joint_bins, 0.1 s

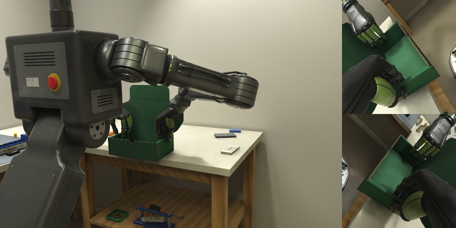R joints 62 51 -78 111 90 -55 -42, 400 -109 869, 7 0 -100, -3 100 0, 11, tips 15 33 124, 21 60 125, 4 58 126, -12 61 121, -28 59 110. L joints 65 53 -83 114 89 -51 -36, 391 110 869, 7 0 -100, -3 100 0, 10, tips 15 -32 124, 21 -58 126, 4 -58 126, -12 -57 122, -27 -60 110. Torso joints 425. Base. Camera -601 -675 1184, 87 47 -18, 47 -88 -3

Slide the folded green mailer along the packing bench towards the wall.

128 128 128 128 128 128 128 13 128 129 128 128 127 128 128 128 128 128 127 128 128 127 128 128 128 128 128 128 128 128 15 128 127 128 128 126 127 128 126 128 128 125 127 128 130 128 128 128 128 128
